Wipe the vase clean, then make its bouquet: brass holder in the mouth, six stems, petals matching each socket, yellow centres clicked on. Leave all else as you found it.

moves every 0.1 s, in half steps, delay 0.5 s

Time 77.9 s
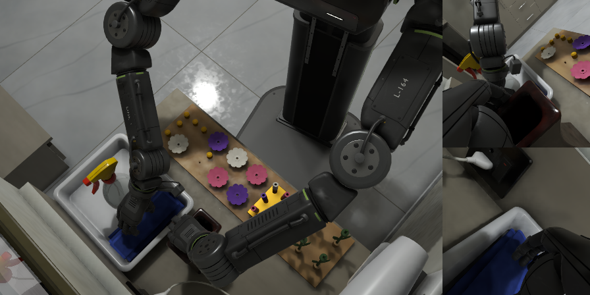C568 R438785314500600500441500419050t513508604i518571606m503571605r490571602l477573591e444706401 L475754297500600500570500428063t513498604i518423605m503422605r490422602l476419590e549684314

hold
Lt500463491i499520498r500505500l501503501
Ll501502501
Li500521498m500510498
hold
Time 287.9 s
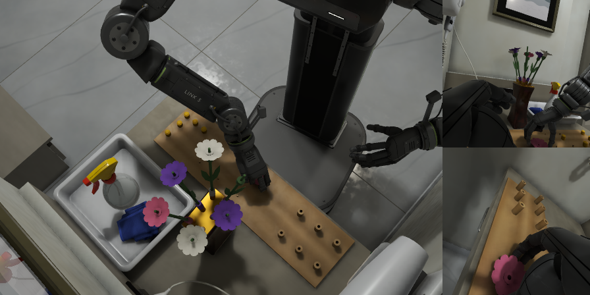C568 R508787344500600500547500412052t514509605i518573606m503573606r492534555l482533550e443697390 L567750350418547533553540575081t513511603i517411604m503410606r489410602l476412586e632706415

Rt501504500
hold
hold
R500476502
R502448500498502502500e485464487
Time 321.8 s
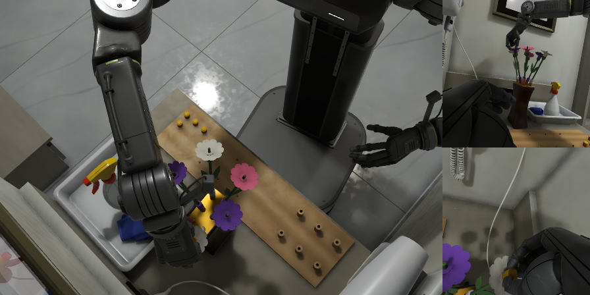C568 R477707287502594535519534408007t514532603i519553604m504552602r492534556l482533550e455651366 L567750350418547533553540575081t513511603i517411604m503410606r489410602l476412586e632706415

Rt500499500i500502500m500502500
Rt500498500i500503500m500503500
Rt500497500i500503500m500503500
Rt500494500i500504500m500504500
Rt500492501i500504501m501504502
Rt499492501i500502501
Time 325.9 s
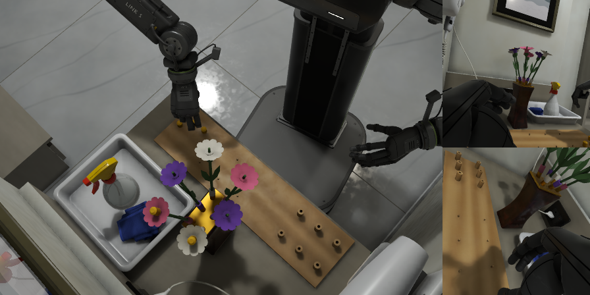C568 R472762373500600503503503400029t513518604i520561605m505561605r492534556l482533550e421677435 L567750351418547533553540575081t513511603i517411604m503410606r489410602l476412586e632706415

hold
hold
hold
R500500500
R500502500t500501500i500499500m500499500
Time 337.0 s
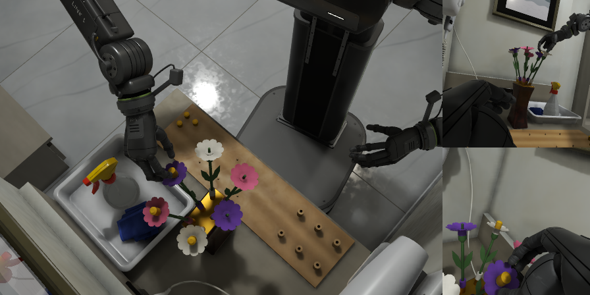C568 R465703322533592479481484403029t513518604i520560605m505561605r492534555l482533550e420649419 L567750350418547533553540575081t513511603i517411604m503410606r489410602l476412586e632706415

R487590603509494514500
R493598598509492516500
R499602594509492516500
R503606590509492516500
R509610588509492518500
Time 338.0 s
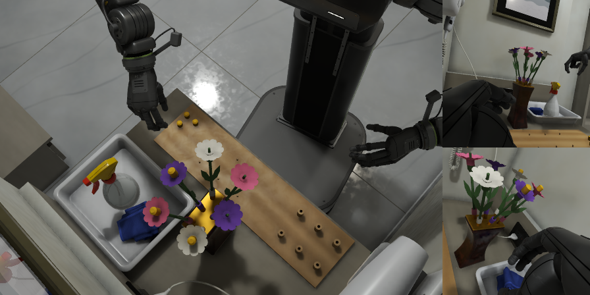C568 R459730359518598489492490401029t513518604i520560605m505561605r492534555l482533550e421660449 L567750351418547533553540575081t513511603i517411604m503410606r489410602l476412586e632706414

R529622559507492514500
R531622552507494512500
R532622542505494512500e510574455
R528610533505496510500e512570455
R519590519e512558461
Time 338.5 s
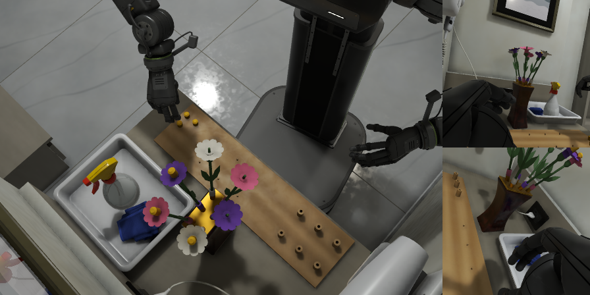C568 R462753374508600496498496400029t513518604i520560605m505561605r492534555l482533550e422669450 L567750351418547533553540575081t513511603i517411604m503410606r489410602l476412586e632706414

R511560509
R506534504
hold
R500504500
hold
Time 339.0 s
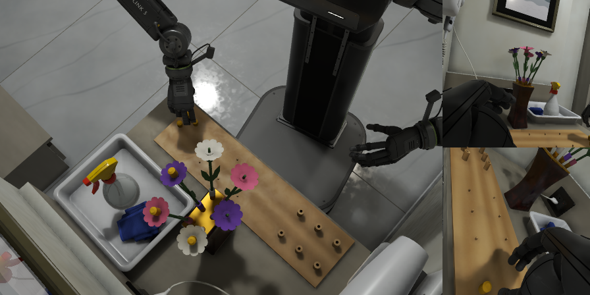C568 R467775382501600499501499400029t513518604i520560605m505561605r492534555l482533550e423680444 L567750351418547533553540575081t513511603i517411604m503410606r489410602l476412586e632706414

hold
hold
hold
R500498498
hold
hold
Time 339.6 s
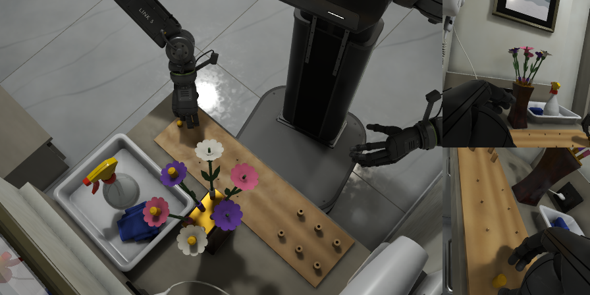C568 R468781383500600500502500400029t513518604i520560605m505561605r492534555l482533550e425685440 L567750351418547533553540575081t513511603i517411604m503410606r489410602l476412586e632706415

hold
R502514500t500501500i500499500m500498500
R502528500t500504500i500498500
R502538500t500501500i500499500m500499500
R500536500
R500524500
hold
R502504500
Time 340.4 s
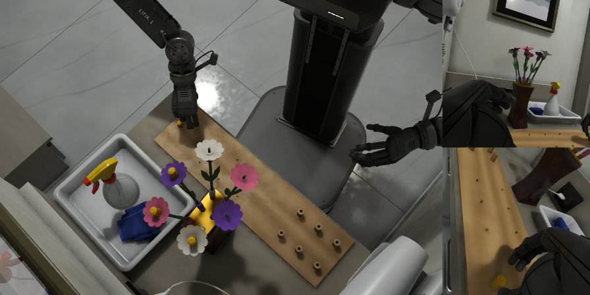C568 R468782383500600500502500400028t513519604i520560605m505560605r492534555l482533550e425686440 L567750351418547533553540575081t513511603i517411604m503410606r489410602l476412586e632706415

hold
hold
hold
Rt500503500i499498500m499498500
Rt500508499i499496499m499496499
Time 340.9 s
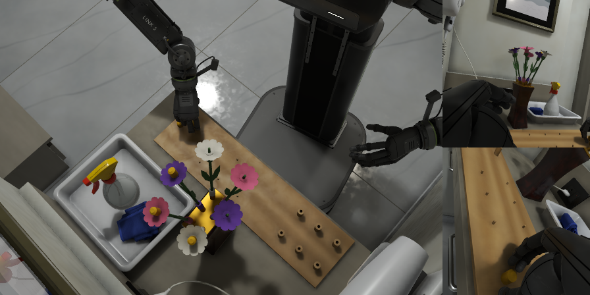C568 R468787383500600500502500400027t513519604i520559605m505559605r492534555l482533550e426690438 L567750351418547533553540575081t513511603i517411604m503410606r489410602l476412586e632706415

Rt500508499i499496499
Rt501508499i500496499m499496499
Rt501508499i500496499m499496499
Rt501507499i500496499m499496499
Rt501508498i499496499m500496498
Rt501509497m500496498
Ri499496499m500496498
hold
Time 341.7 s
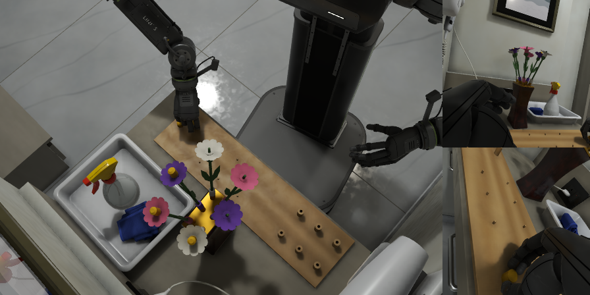C568 R468788383500600500502500400013t513528603i519554604m504555604r492534555l482533550e426690438 L567750351418547533553540575081t513511603i517411604m503410606r489410602l476412586e632706414

hold
R506478500500498500500
R516456495
R537430486502494502500e485470487
R559414475504490502500
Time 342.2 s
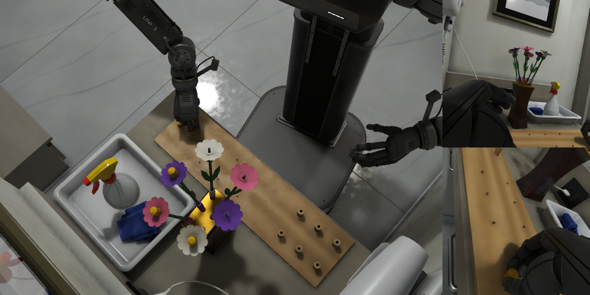C568 R468788383500600500502500400008t514532603i518553604m503552603r492534555l482533550e426690438 L567750351418547533553540575081t513511603i517411604m503410606r489410602l476412586e632706415

R574402462506486502500
R582396454508484502500
R583392447510482501500e493474412
R581392446510480501500e497468398
R577390440510478503500
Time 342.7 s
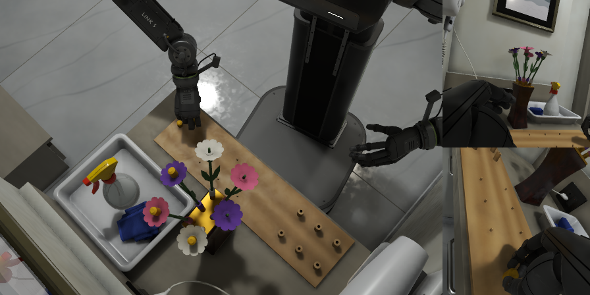C568 R471780382500600500503500400008t514532603i518553604m503552603r492534555l482533550e424686437 L567750351418547533553540575081t513511603i517411604m503410606r489410602l476412586e632706415

R575390436510476503500
R570390432510476503500
R566390428512474503500e523422375
R562390425512474503500e530408380
R556390419512474503500
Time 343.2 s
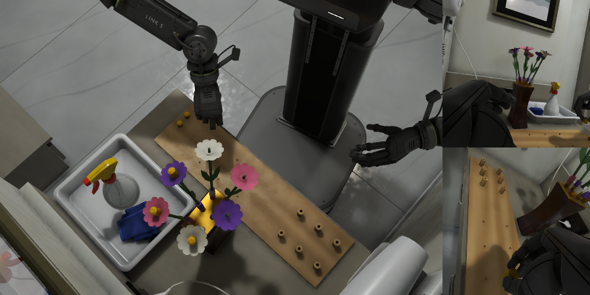C568 R487759371498600505514506401008t514532603i518553604m503552603r492534555l482533550e423681420 L567750351418547533553540575081t513511603i517411604m503410606r489410602l476412586e632706415

R552392415512474503500
R545392411512474503500
R539394408512474501500
R533394402512476501500
R527396398510476501500
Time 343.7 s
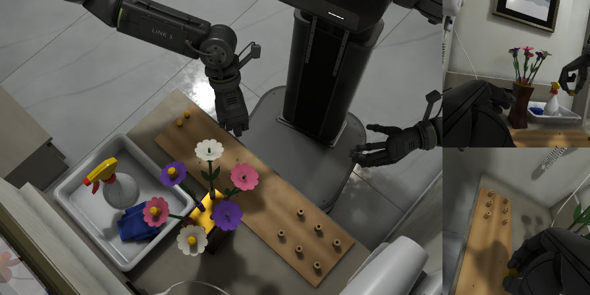C568 R500738357494599512531514406007t514532603i518553604m503552603r492534555l482533550e428666396 L567750350418547533553540575081t513511603i517411604m503410606r489410602l476412586e632706415

R518398395510476501500
R510404389510476501500
R500410386510478501500
R488420382508478502500
R476430381508480502500e562492453
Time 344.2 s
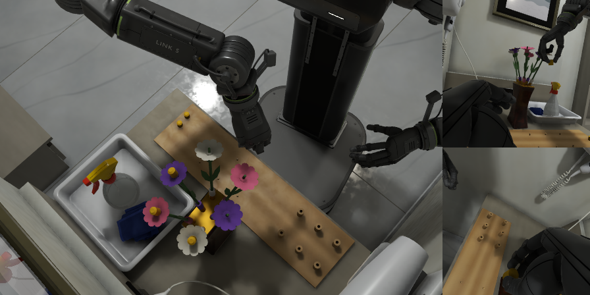C568 R507716338488597519547523415007t514532603i518553604m503552603r492534555l482533550e437648382 L567750350418547533553540575081t513511603i517411604m503410606r489410602l476412586e632706415

R462452384506482502500e562504453
R450476394504484502500e558512457
R446512421504486502500
R447540449502488502500
R455556476502492502500
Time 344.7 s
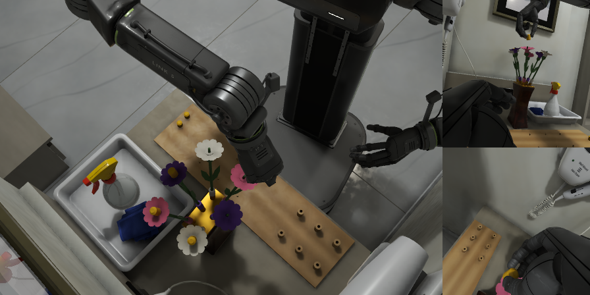C568 R507698315483596525559530425008t514532603i518553604m503552603r492534555l482533550e448643372 L567750350418547533553540575081t513511603i517411604m503410606r489410602l476412586e632706415

R468558496
R480542505
hold
hold
hold
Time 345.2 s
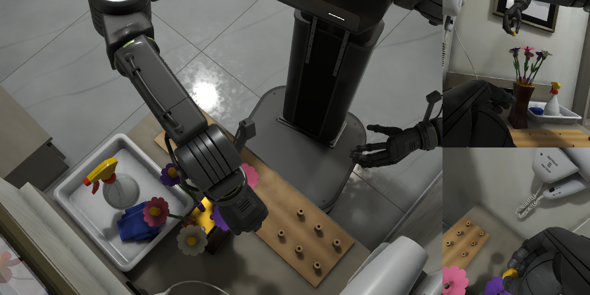C568 R498697297480594527566533433008t514532603i518553604m503552603r492534555l482533550e456648365 L567750350418547533553540575081t513511603i517411604m503410606r489410602l476412586e632706415

hold
hold
hold
hold
R498498506
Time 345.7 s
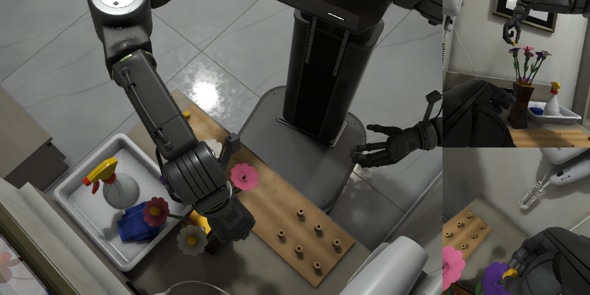C568 R495704297480594527567533434008t514532603i518553604m503552603r492534555l482533550e455651366 L567750350418547533553540575081t513511603i517411604m503410606r489410602l476412586e632706415

hold
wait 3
R498500504
R496504506
hold
R496504506
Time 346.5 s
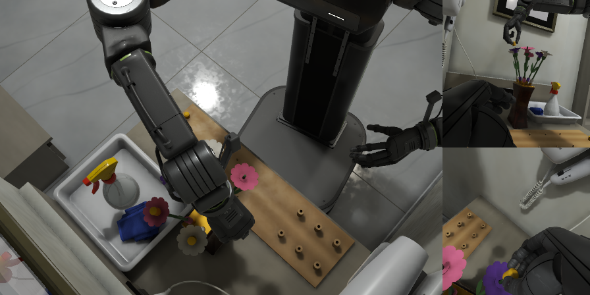C568 R495704297480594527567533434008t514532603i518553604m503552603r492534555l482533550e454651366 L567750350418547533553540575081t513511603i517411604m503410606r489410602l476412586e632706415

R498504506
R498504504
R498504504
hold
R498502504
R498502504
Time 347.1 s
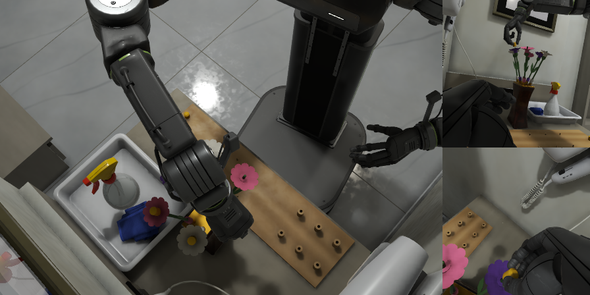C568 R494705298480594527567533434008t514532603i518553604m503552603r492534555l482533550e454652366 L567750350418547533553540575081t513511603i517411604m503410606r489410602l476412586e632706415

R498504504
R496504504
R496506506
R496506506
R498506504
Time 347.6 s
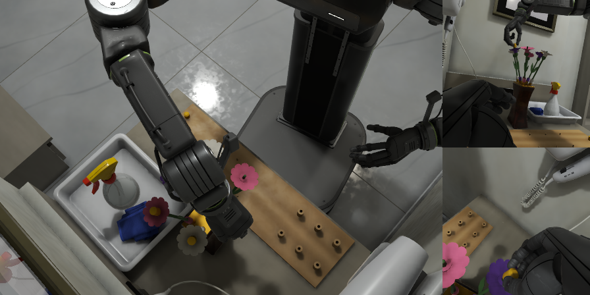C568 R494706298480594527567533434008t514532603i518553604m503552603r492534555l482533550e453652367 L567750350418547533553540575081t513511603i517411604m503410606r489410602l476412586e632706415

hold
hold
hold
hold
Rt500504499i500498500m500498500
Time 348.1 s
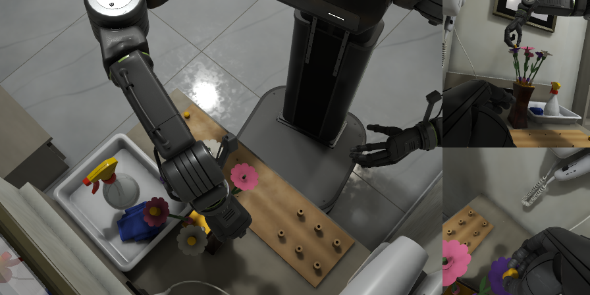C568 R493707298479594527567533434008t514532603i518553604m503552603r492534555l482533550e453653367 L567750350418547533553540575081t513511603i517411604m503410606r489410602l476412586e632706415

Rt501500500i500499500m500499500
Rt500499500i500501500m500501500
Rt500498500i500502500m500502500
Rt500498500i500503500m500503500
Rt500497500i500503500m500503500
Rt499492501i500505501m501505501
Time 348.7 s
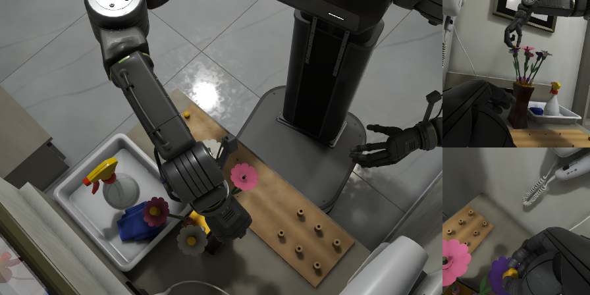C568 R493707298480594527567533434008t514532603i519554605m503552603r492534555l482533550e453653367 L567750350418547533553540575081t513511603i517411604m503410606r489410602l476412586e632706415

Rt499491501i501503501
Rt499492501m502503502
Ri501501500m501502501
hold
Rt500498500
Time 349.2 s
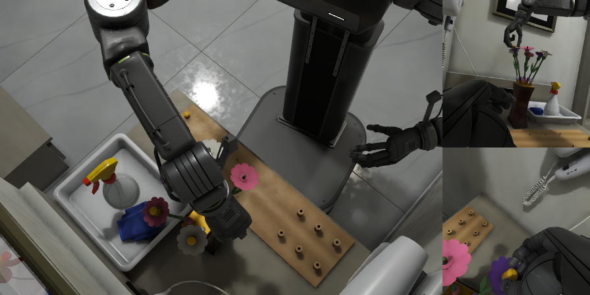C568 R493707298480594527567533434017t514527604i519558605m503556603r492534555l482533550e453653367 L567750350418547533553540575081t513511603i517411604m503410606r489410602l476412586e632706415

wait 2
R502488502
R506470498
R506450502498498500500
R501438514e494464506
R486438539498496498500e467458528
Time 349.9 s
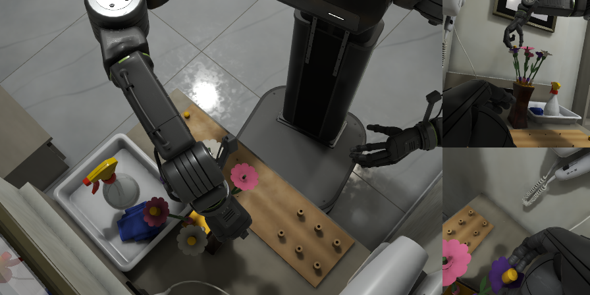C568 R493707298480594527567533434029t513518605i520561605m505560605r492534555l482533550e453653367 L567750350418547533553540575081t513511603i517411604m503410606r489410602l476412586e632706415

R468446570496496496500e437450555
R451464597496494494500e414458581
R438484615496494492500e403474597
R434504624496494492500e402494609
R435522626496492492500e408514613
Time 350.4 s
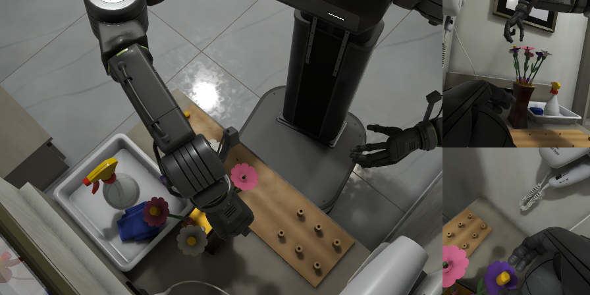C568 R494700298479594526568533434029t513518605i520561605m505560605r492534555l482533550e453650367 L567750350418547533553540575081t513511603i517411604m503410606r489410602l476412586e632706415

R436538624496492492500
R440552619496492492500
R442562615494492492500
R446572613494490492500
R448580609494490492500
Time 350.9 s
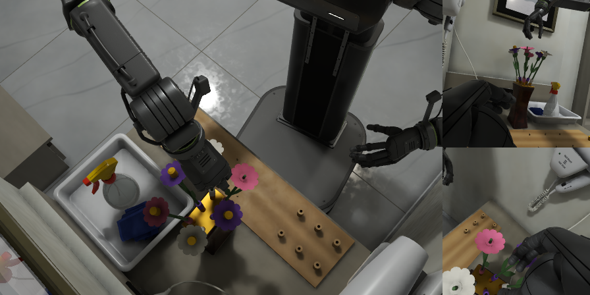C568 R483696320482596521572527436029t513518605i520561605m505560605r492534555l482533550e434643387 L567750350418547533553540575081t513511603i517411604m503410606r489410602l476412586e632706415

R452586605493490490500
R455592601493490490500
R459598594493490490500
R463604590494490492500
R466608584494492492500
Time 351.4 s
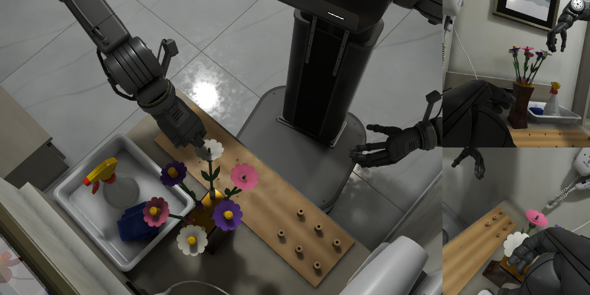C568 R472708343486598515577520439029t513518605i520561605m505560605r492534555l482533550e421653412 L567750350418547533553540575081t513511603i517411604m503410606r489410602l476412586e632706414

R470612580494492492500
R472614576492492492500
R474618569492492494500
R475622565494492494500e508528532
R479626559494492494500e507532514
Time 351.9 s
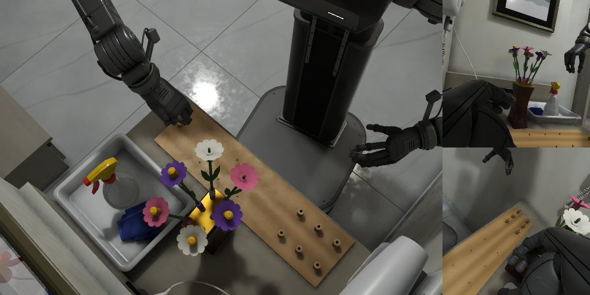C568 R464726359491599509581513443029t513518605i520561605m505560605r492534555l482533550e419661430 L567750350418547533553540575081t513511603i517411604m503410606r489410602l476412586e632706414

R483628553494492494500e506536500
R486628547494494494500
R488626539496494496500
R492614528496496498500
R495592516
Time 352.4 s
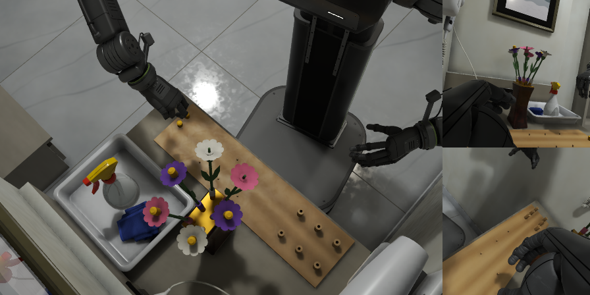C568 R459752375497600504585505448029t513518605i520561605m505560605r492534555l482533550e421669443 L567750351418547533553540575081t513511603i517411604m503410606r489410602l476412586e632706414

R500562508498498500500
R502534504
R502514502
hold
hold
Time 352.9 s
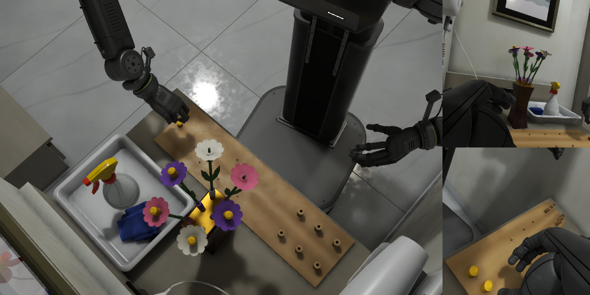C568 R456777382500600500587500451029t513518605i520561605m505560605r492534555l482533550e423680440 L567750351418547533553540575081t513511603i517411604m503410606r489410602l476412586e632706415

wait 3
R502500498
R502500496
hold
hold
R502498500
hold
